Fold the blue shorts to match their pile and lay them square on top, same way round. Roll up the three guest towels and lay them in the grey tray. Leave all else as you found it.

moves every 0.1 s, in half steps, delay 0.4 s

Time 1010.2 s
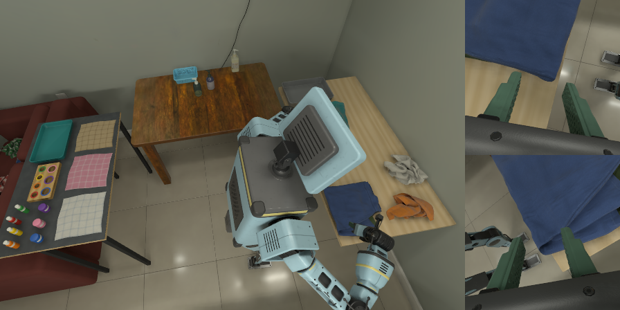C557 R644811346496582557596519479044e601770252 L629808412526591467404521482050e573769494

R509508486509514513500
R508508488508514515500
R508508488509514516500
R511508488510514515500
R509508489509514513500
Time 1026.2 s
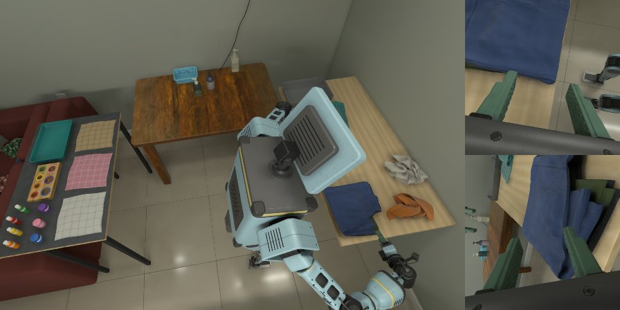C557 R669809334499544590553576463049e599777255 L632798419518581444402511484059e565765501

R492476512496488480500 L502492511490502501503
R492476512496486480500 L501492513493502501500
R492476512496486480504 L499494511493502501500
R492476515497486481500 L499492511493500501500
R492476515497486484500 L501494513494500502500
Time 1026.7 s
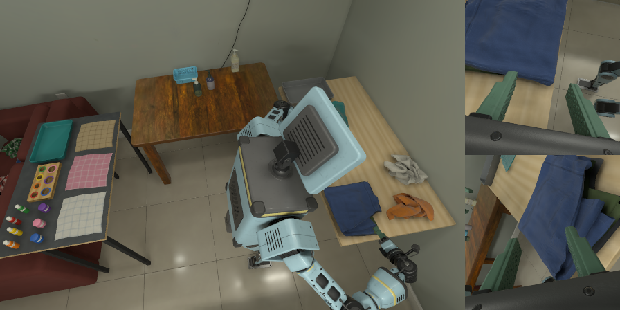C557 R667803337498548588571562467053e599775253 L632795422516576438402508485059e562765503

R492476518497486481500 L501494513494502502500
R492480518497484481500 L499494511494502502500
R492480521497484484500 L499494511496500501500
R492480521497486484503 L501494513496500501500
R490480522498486483500 L501496513496500501500
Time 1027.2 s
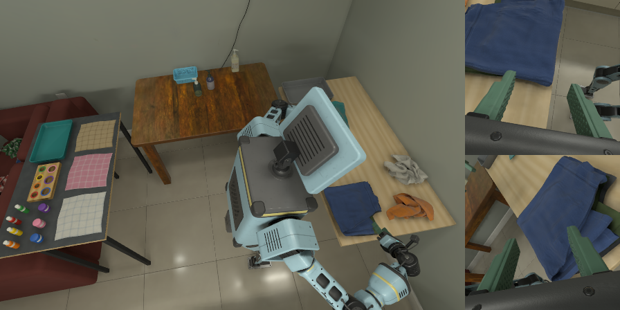C557 R665796340496551586584549475057e601773254 L632794425515573433401506485062e560765504

R491480524498486483504 L501496513494500500503
R493482522497486484500 L499494511493500501500
R493484522498488486500 L499494511
R493484522498488486500 L499496511496502501500
R493484522498488486500 L499498511496502501500
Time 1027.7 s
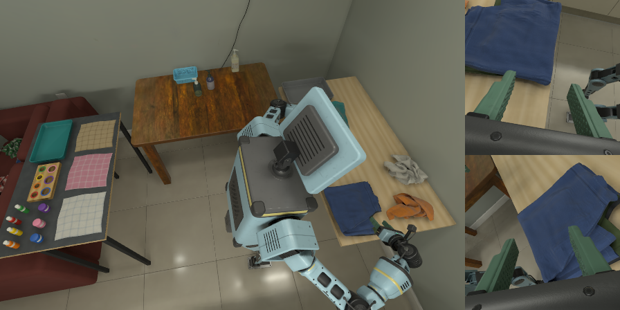C557 R663791346493555583593533486060e604771256 L632792429513570429401504486062e558764505

R493486522498488486500 L499498511496500501500
R493488522498488486503 L499496511496500501500
R494488521497488487500 L501496510496500501500
R494488521498490489500 L499498508496500501500
R496488520498492489500 L499498508
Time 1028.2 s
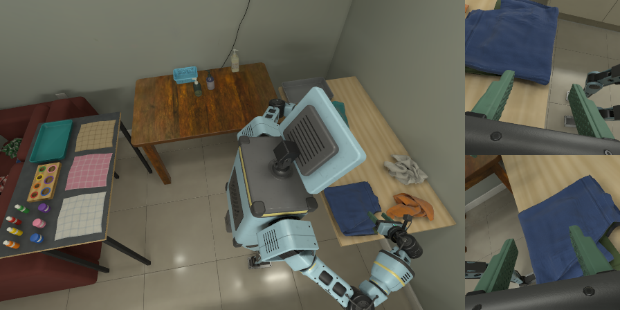C557 R660786353491558581599517499062e608770260 L632791432512566426401502486065e556764505

R494490521498490489500 L498498510497502500500
R496490520499490490500 L499498508496502501500
R496492517499492490500 L498498507
hold
hold
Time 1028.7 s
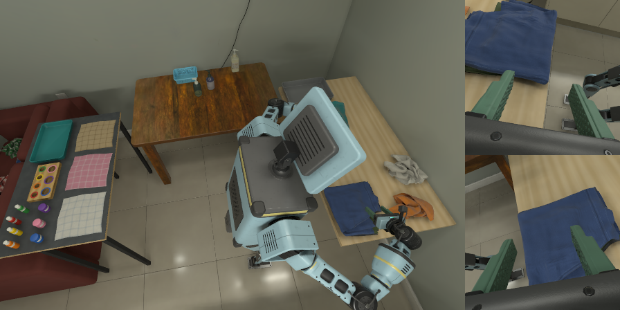C557 R659783358490560579600506508065e610769263 L632790434511563423401501486065e555764506

R500500500 L500500500
hold
hold
hold
B500501500
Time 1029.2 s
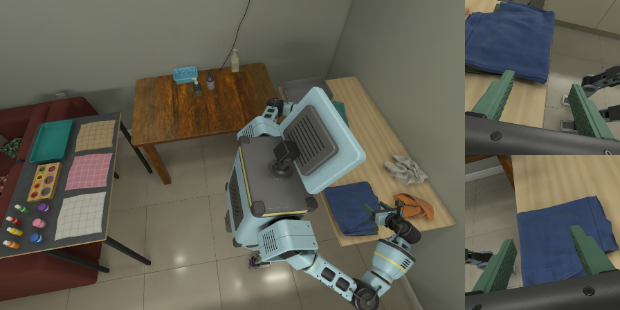C557 R658781361490562578599500513065e612768265 L632789436510562422401500487065e554764506

B501503500
B502505500
B502508500
B503512500
B504514500
B505516500
B506519500
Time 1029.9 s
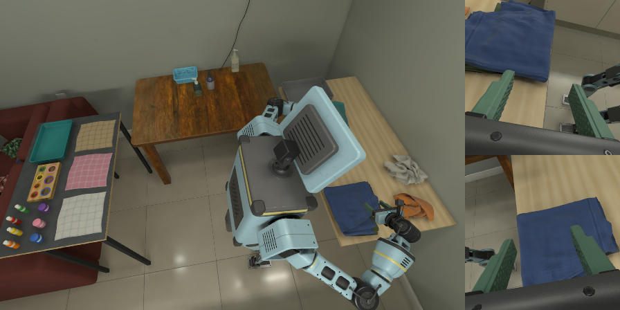C557 R658781363490562578599500513065e612768266 L632789438510562422401500487065e555764507

B507522500
B507524500
B507526500
B508529501
B509531501
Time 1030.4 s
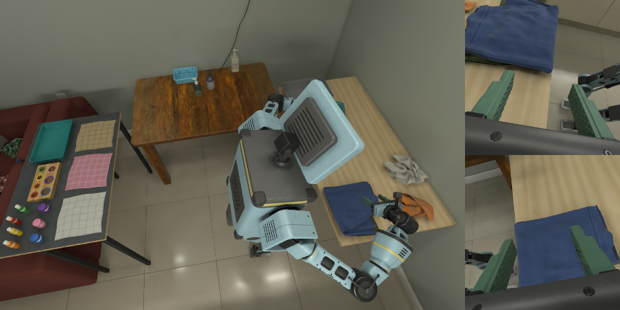C557 R660781372490562578599500513065e613768274 L633789447510562422401500487065e556764516

B510532500
B510533500
B510534500
L500500500 B511536500
B511537500
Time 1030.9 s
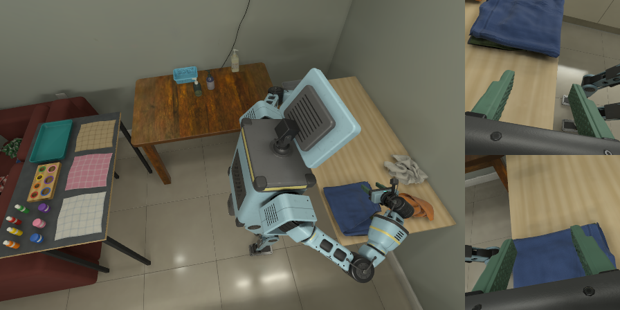C557 R662781389490562578599500513065e616768290 L635789463511562422401500487065e558764531

B511538500
B511539500
B512539500
B512539501
B512539501
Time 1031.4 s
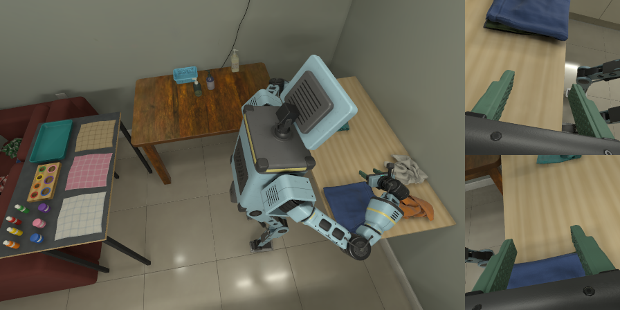C557 R665781409490562578599500513065e619768310 L639789484510562422401500487065e561764551

B511539500
B511538500
B511537500
B511536500
B511536500
